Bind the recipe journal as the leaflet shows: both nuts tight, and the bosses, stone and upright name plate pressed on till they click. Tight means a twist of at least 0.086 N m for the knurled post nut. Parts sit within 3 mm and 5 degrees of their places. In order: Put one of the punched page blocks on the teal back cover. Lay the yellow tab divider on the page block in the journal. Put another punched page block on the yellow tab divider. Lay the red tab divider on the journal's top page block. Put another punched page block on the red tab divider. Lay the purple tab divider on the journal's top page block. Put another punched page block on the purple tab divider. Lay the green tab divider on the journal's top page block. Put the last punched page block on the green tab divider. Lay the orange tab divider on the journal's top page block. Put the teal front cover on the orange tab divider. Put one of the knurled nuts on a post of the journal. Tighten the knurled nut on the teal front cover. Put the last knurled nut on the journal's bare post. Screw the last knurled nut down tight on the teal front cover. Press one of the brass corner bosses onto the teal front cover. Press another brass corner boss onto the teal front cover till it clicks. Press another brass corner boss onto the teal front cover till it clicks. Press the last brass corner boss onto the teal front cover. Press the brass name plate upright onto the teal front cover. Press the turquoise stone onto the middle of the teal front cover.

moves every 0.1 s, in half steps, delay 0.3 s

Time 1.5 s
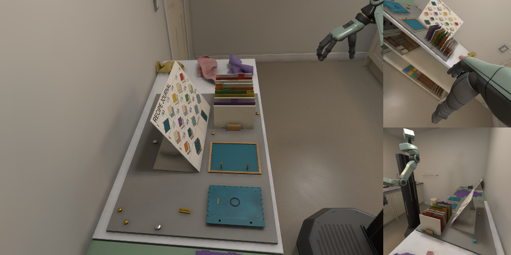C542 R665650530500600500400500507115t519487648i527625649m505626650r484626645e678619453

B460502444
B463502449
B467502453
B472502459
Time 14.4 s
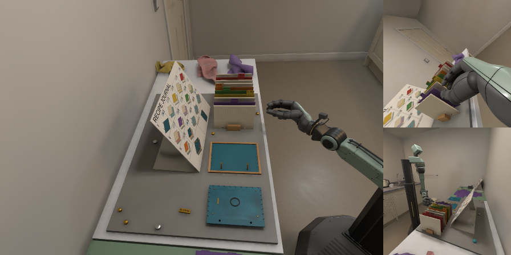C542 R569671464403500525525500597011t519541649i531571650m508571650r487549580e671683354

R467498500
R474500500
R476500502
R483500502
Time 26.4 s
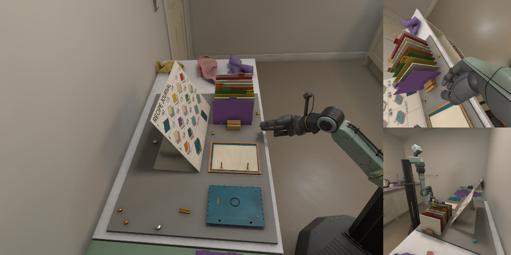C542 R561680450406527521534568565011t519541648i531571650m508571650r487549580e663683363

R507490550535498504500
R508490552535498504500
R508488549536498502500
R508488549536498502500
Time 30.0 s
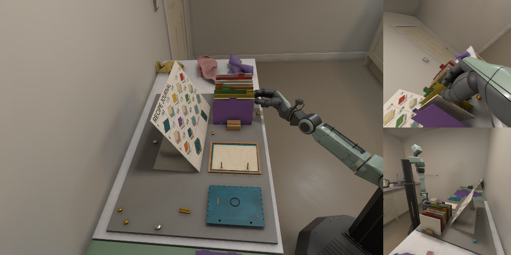C542 R556671486403500525525500597009t519542649i531571650m508570649r487549580e655682374

Rt500499500i500495500m500499500
Rt500501499i500499499m500499499
Rt501511496i499497498m499496497r500500498
Rt502521492i498494497m499492496r500500496
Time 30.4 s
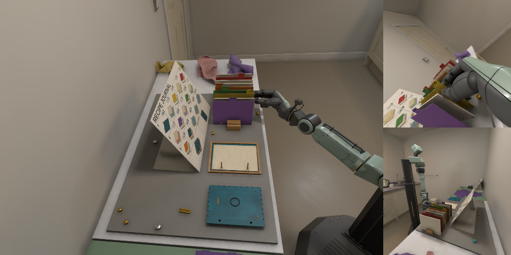C542 R556671486403500524524500597000t519548649i531567650m508566650r487549580e655682374

Rt503523491i498491496m499490495
Ri498490496r500500496
Rm499489495r500498498
Rr500498497
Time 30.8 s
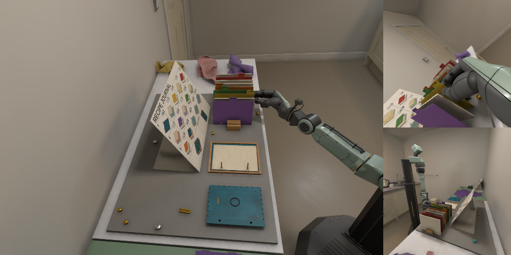C542 R556671486403500524524500597000t519549648i531565650m508565650r487549578e655682374

Rr500498497
Rm499490495r500498497
hold
Ri497490496
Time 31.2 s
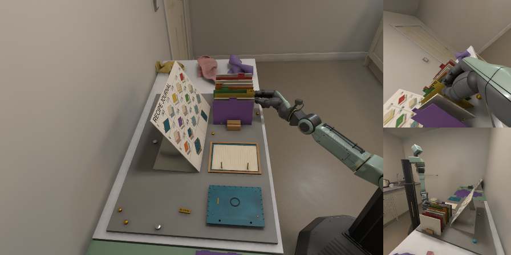C542 R556671486403500524524500597000t519550648i531565650m508565650r487547574e655682374

hold
hold
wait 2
R500476500
R500450500
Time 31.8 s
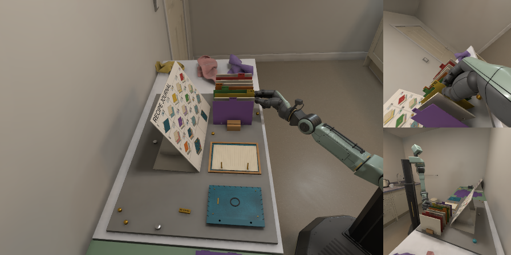C542 R556671486403500524524500597000t519550648i530565650m508565650r487545571e655682374

R500436500
R500430500
R500416503497500500500
R502404504493500502500
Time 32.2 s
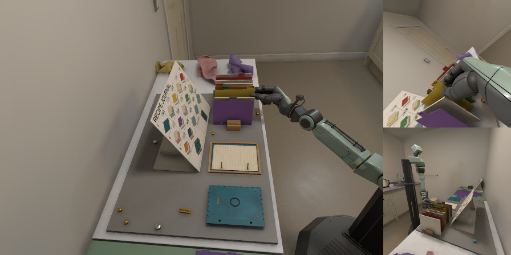C542 R556664486403501524524500597000t519550648i530565650m508565649r487545571e655682375

R502398504490500503500
R500394503486498505500
R500396497481498505500
R499404489475496506500
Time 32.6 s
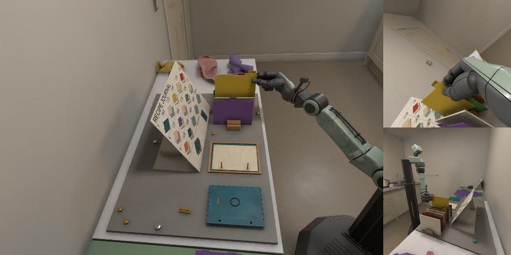C542 R556645487403501525525504597000t519550648i530565650m508565649r487545571e652681379

R497436475470496507500
R495472461467496507500
R495514448465496506500
R494546440465496506500
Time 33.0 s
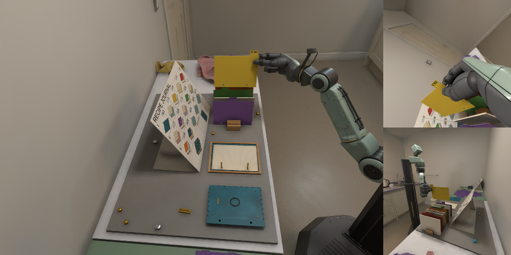C542 R556623485403500523522522595000t519550648i530565650m508565649r487545571e645677389

R492570435465496506500
R493582437468496506500
R494584440468496506500
R492586441466498504500
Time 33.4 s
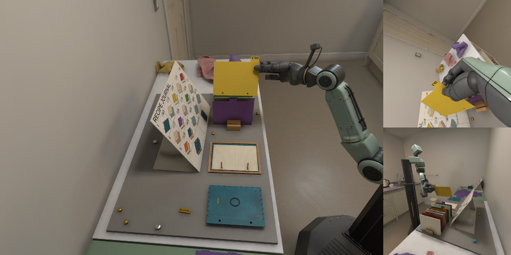C542 R555628473402501521519547586000t519550648i530565650m508565649r487545571e643677388

R492588441466498504500
R492588441465496506500
R494584445464496505500
R496582446464496505500
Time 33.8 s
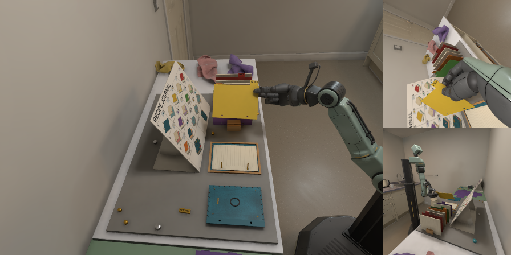C542 R553647460402502519515568571000t519550648i530565650m508565649r487545571e650681377

R495578451466496504500
R494570455469498504500
R497552465478498503500
R498538476484498501500
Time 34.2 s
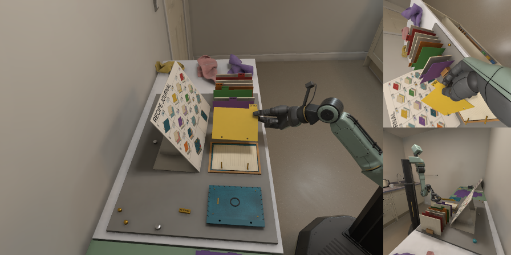C542 R552666447401502516510586550000t519550648i530565650m508565649r487545571e658683368

R499518489492498501500
hold
hold
R499508489491498498500
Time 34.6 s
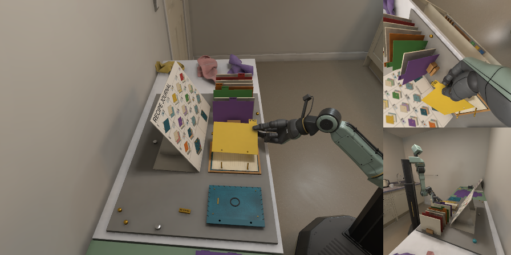C542 R551677440401503515508593537000t519550648i530565650m508565649r487545571e662683364

R496516476482498497500
R494518472481500495500
R495518474481500495500
R496514476484500498500
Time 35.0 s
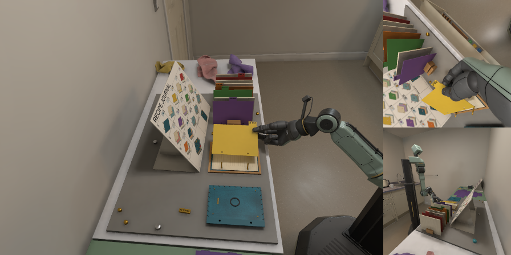C542 R551678439401504514508594532000t519550648i530565650m508565649r487545571e662683364

R497508480490500500500
R498506486494498501500
R499506489
R499510492
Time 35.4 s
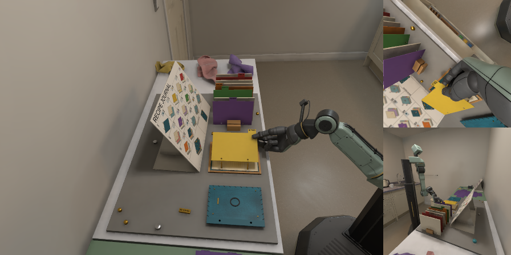C542 R550682433401508514511597520000t519550648i530565650m508565649r487545571e662683364

R500510497
R500508500504500498500
R500504497508500499500
R499502494514500498500
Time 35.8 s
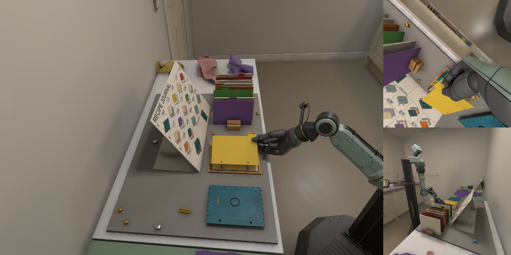C542 R549684431401508513510598518000t519550648i530565650m508565649r487545571e663683363

R501500496518500499500
R501502496518500499500
R499502494517500498500
R500500497517502498500
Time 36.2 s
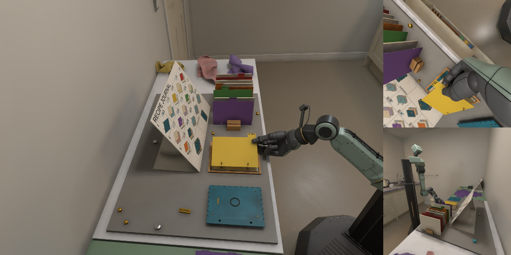C542 R549684430401508513512596526000t519550648i530565650m508565649r487545571e664683362

R500500497513502500500
R500500497507500500500
R501500498
hold
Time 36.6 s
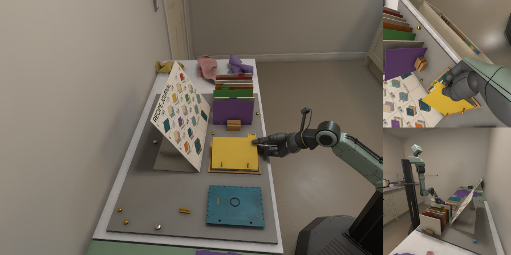C542 R549685430401508515513591538000t519550648i530565650m508564649r487545571e667683360

hold
Rt502516494i499492497m499493496
Rt501505498i500497499m500497499
Rt500499500i500501500m500501500
hold
Ri499501500m500501500
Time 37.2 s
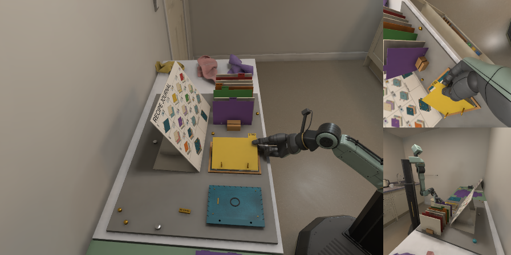C542 R549685429401507515513591540000t519550648i530565650m508565649r487545571e668683359

Rt500500499i500501500m500501500
Rt500497500i500503500m500503500
Rt500496500i500505500m500505500
Ri500503500m500504500
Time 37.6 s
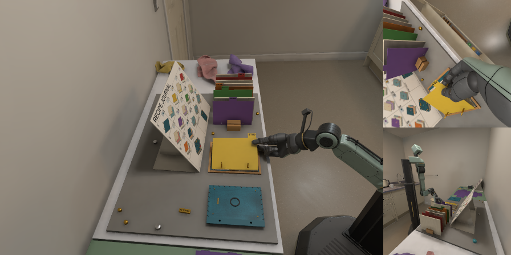C542 R549685429401507515513591540000t519548648i530567650m508566650r487545571e668683359

Rm500502500
R500500500498500499500
R502502501495500494500
R503504500491500485500
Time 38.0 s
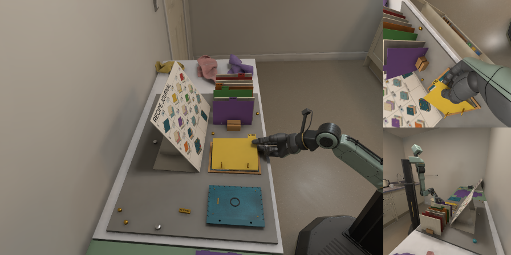C542 R549685429401507515513591540008t519544648i530571650m508570650r487545571e668683359

R503506500486500479500
R504508501481500475500
R504508501481500475500m500501500
R506506499483500477500i500499500
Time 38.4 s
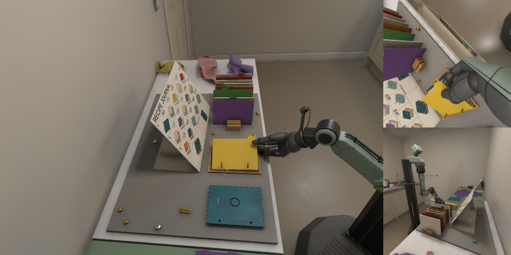C542 R550685429402515514520591535007t519544648i530571650m508569649r487545571e666683361

R513500500488500483500
R521496499493500490500
R528490496
R531490496r500500501
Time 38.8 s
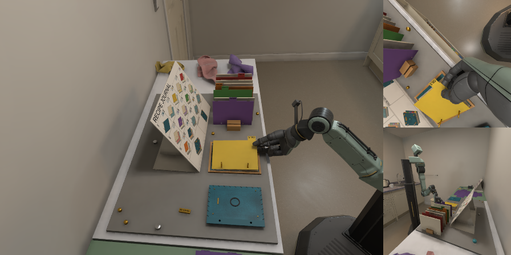C542 R552688429407534511536590523008t519544648i530571650m508570649r487545571e656683367

R520494497t500499500r500501505
Rt500498500
Ri500501500r500502505
Rr500502504
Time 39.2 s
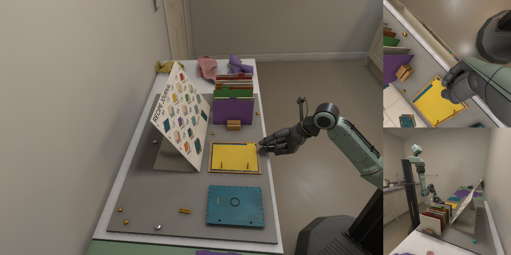C542 R558686428408537511539590521007t519544648i530570650m508570649r487545572e657683368

R500498503
R508492519507498500500
R515486542517498501500r500501501
R517486563524498501500
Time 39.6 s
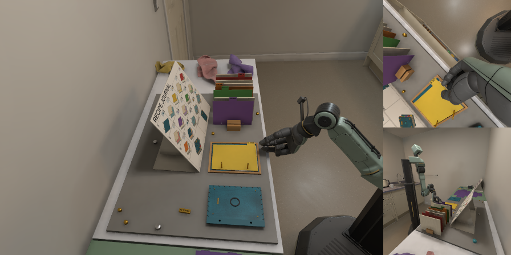C542 R558686428408537511539590522010t519542648i530571650m508570649r487547578e657683367

R513486581532498502500
R512488590536498502500m500501501
R512488590536498502500
R512488590536498502500
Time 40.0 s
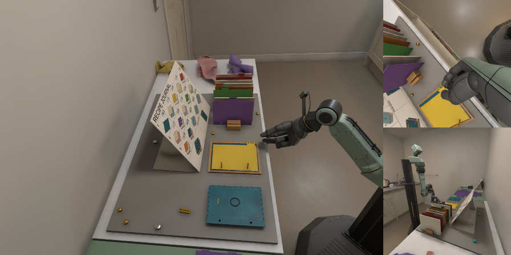C542 R561683439407535514537586535010t519542648i530571650m508570649r487548579e657683368

R510488591536498502500
R510490591536498502500
R510490591536498502500
R510490591538500504500
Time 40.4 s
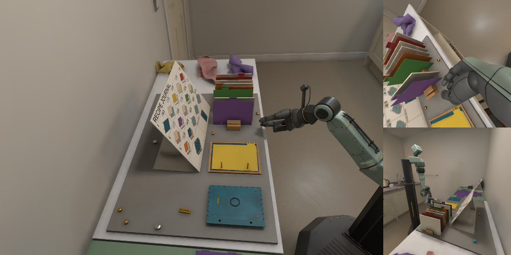C542 R563680460406529519534574558010t519542648i530571650m508571650r487549580e657683370

R510490591538500504500
R513490591536498502500
R513488591536498502500
R513488591536498502500
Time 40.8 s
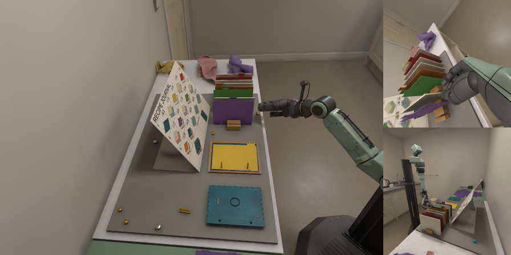C542 R565678480405520523531556577010t519542648i530571650m508571650r487549580e656682374

R512490590536498502500
R512490580530500503500
R511492571526500502500
R510492563524500501500
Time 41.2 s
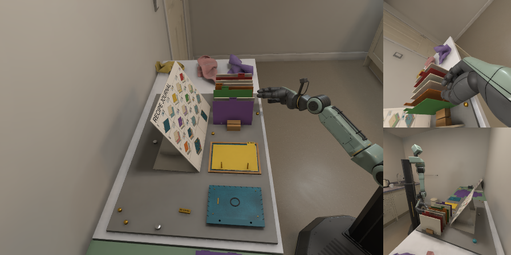C542 R567675500404512525527534590010t519542648i530571650m508571650r487549580e654681382

R507492553522500501500
R504494544516500502500
R505496539514500501500
R505496539514500501500
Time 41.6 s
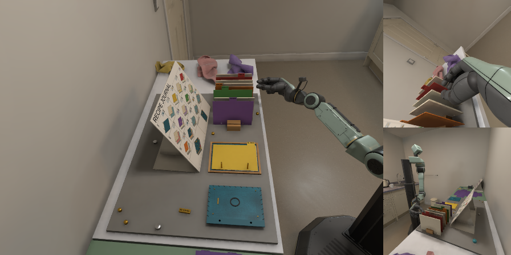C542 R569673516403506525526515596010t519542648i530571650m508571650r487549580e651678392

R502496540514500501500
R499496534512500501500
R499498522
hold
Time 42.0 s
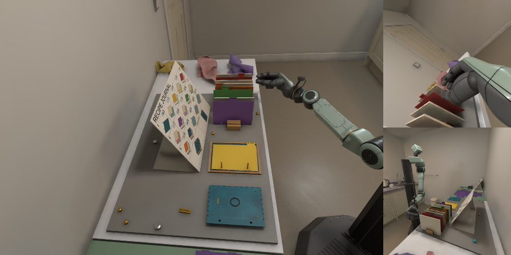C542 R570671525403502524525504597010t519542648i530571650m508571650r487549580e650675400

hold
hold
R483500499
R469500501
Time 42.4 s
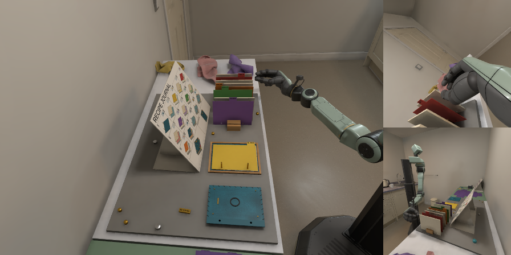C542 R570671529403500524524501597010t519542648i530571650m508571650r487549580e648672405

R468500503
R473500502
R478500503
R480500503
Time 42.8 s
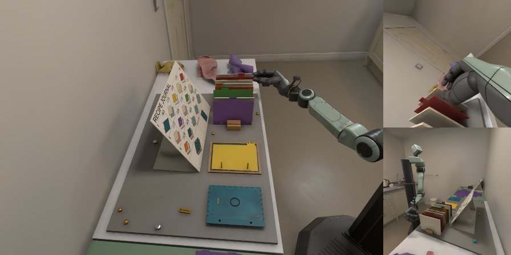C542 R565671529403500524524501597010t519542648i530571650m508571650r487549580e647671406

R487500500
hold
Rt500498501
hold
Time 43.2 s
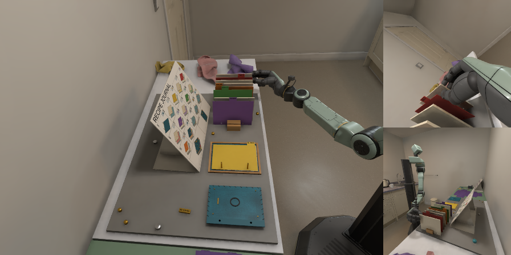C542 R561671529403500525525501597009t519543648i530571650m508571650r487549580e644670408

Rt500499501i500498500m500498500
Rt500503501i500495500m500494500
Rt500504500
Rt500505500i500495500m500494500
Ri500495500m500499500
Rt501505498i500498499m500497498
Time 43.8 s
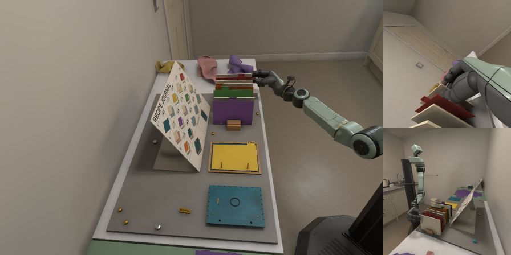C542 R561671529403500524524501597007t519543649i530569650m508569650r487549580e644670408

Rt502516494i499494497m500492495r500500497
Rt503526489i498489495m499487493r500500496
Rt504528488i497487495m499486493
Ri497487495r499498496
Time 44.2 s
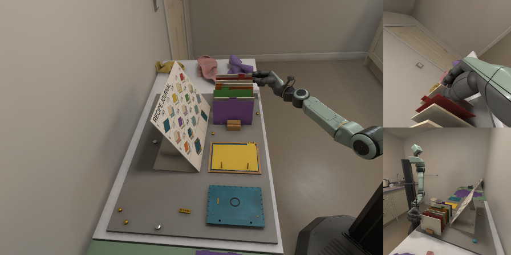C542 R560671529403500524524501597001t519545649i531565651m508566651r487549580e644670408

Rr500497496
hold
Rr500498497
hold
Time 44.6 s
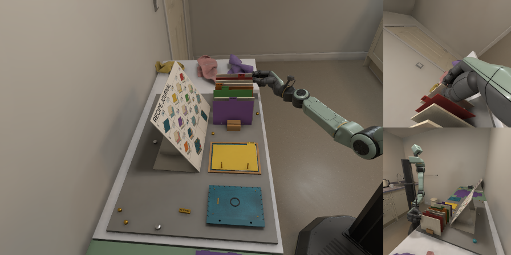C542 R560671529403500525525501597000t519548648i531565650m509565650r487548575e644670408

hold
hold
hold
hold
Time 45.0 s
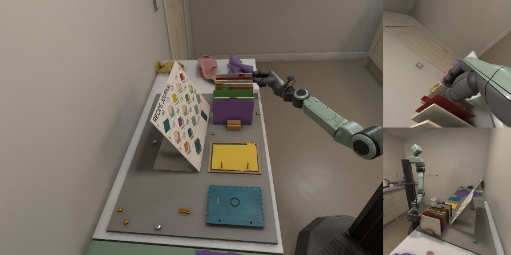C542 R560671529403500525525501597000t520548648i531565650m509565650r486545571e644670408

hold
R500478500
R500454500
R502438501501500498500
R502430504
R501414511503500502500
R503400520
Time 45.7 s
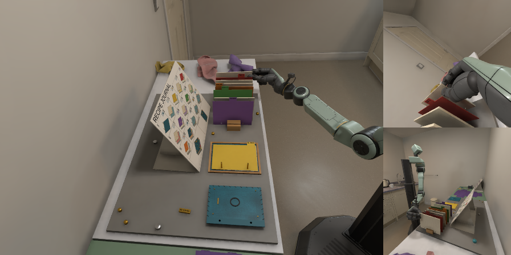C542 R560666529403500525525501597000t520548648i531565650m509565650r486545571e644670408

R502394517502498501500
R503392510500498503500
R499396489495498504500
R496400466486496505500
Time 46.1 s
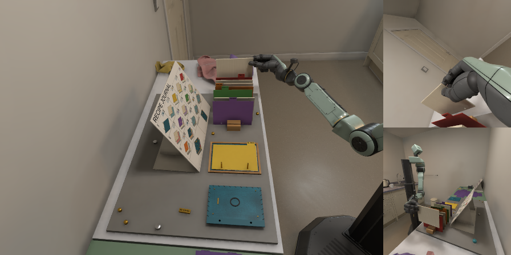C542 R561648532403500525525499597000t520548648i531565650m509565650r486545571e643668411

R492424435477496507500
R490450411470496507500
R490480399465496506500
R486502393465496506500
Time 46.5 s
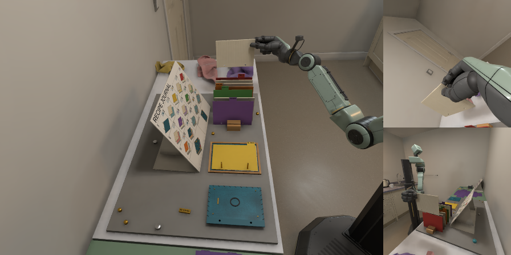C542 R561625530403499523523505597000t520548648i531565650m509565650r486545571e641665416

R485522395465496506500
R485534395465496506500
R485544398465494506500
R485550402468494506500
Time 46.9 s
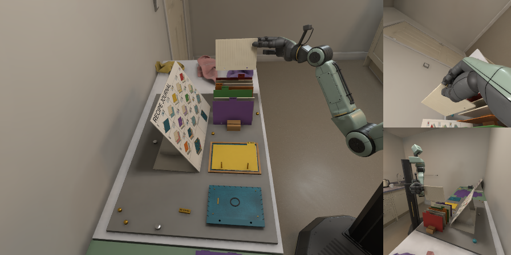C542 R559619509402500522521530593000t520548648i531565650m509565650r486545571e640669408

R486558406468494506500
R487564409466494504500
R487570412466494504500
R488574415469494504500
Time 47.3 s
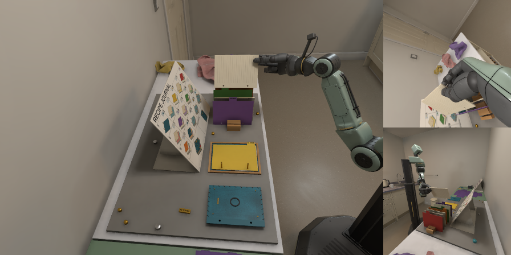C542 R556628486402501521518554582000t520548648i531565650m509565650r486545571e641674396

R488578420471494505500
R489582423471496505500
R491584427471496505500
R493586431472496504500
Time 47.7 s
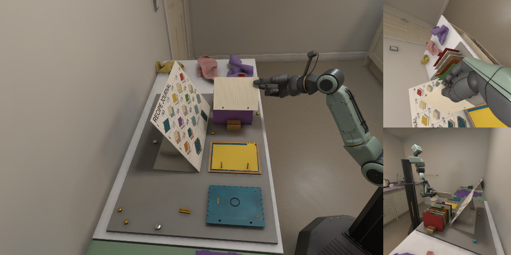C542 R554642467402502518514573567000t520547648i531565650m509565650r486545571e646679384

R492586438472496504500
R493582444475496503500
R496568456480498503500
R499548469486498502500
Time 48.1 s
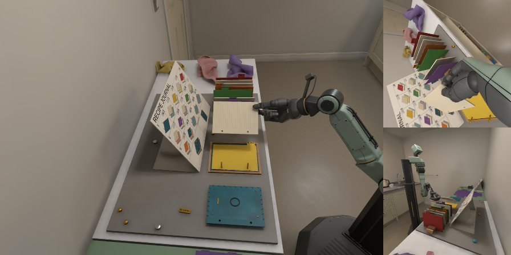C542 R552661451401502516510586550000t520547648i531564650m509565650r486545571e655682372

R501526483
R499508494
R498500499498500499500
R500500500
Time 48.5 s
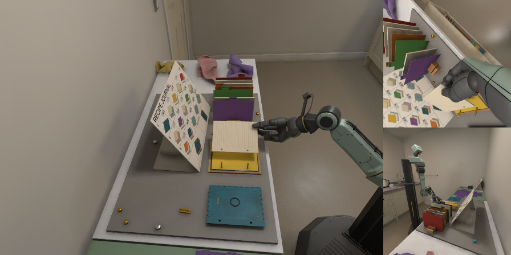C542 R551676441401502514507593536000t520547648i531564650m509565650r486545571e662683365

R500500500
R499506492493500502500
R496512482485500503500
R496518476479500504500
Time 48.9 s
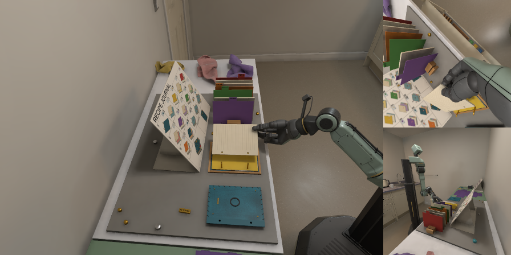C542 R551677440401503514508593535000t520547648i531564650m509565650r486545571e662683364

R495520474476500504500
R498516476482498504500
R497510480489498501500
R498508483492500501500
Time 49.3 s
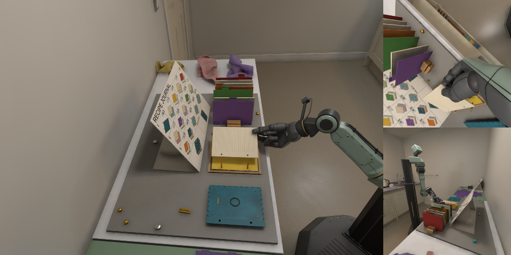C542 R550679437401502514506597525000t520547648i531564650m509565650r486545571e663683364

R499506484
R499506489
R498508496
R500510500
